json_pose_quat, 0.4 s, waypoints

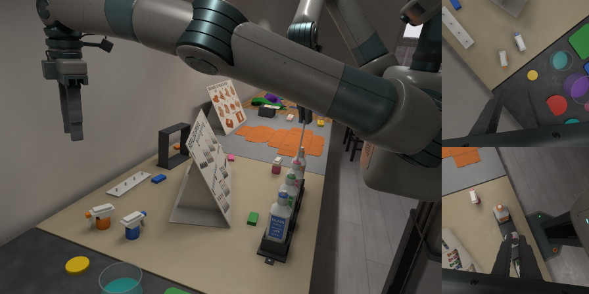R 313 -88 330, -18 -31 -93, -87 50 0, 13. L 790 381 319, 0 0 -100, -87 50 0, 49. Base. Camera 252 879 563, 31 -88 -36, -93 -36 9
{"right": {"position": [0.313, -0.088, 0.330], "rotation": [0.157, 0.491, -0.852, 0.093], "gripper": 0.013}, "left": {"position": [0.790, 0.381, 0.319], "rotation": [0.001, 0.501, -0.866, 0.002], "gripper": 0.049}, "base": [0.000, 0.000, 0.000]}

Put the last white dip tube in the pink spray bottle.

{"right": {"position": [0.313, -0.088, 0.229], "rotation": [0.158, 0.491, -0.851, 0.094], "gripper": 0.012}, "left": {"position": [0.791, 0.381, 0.318]}}
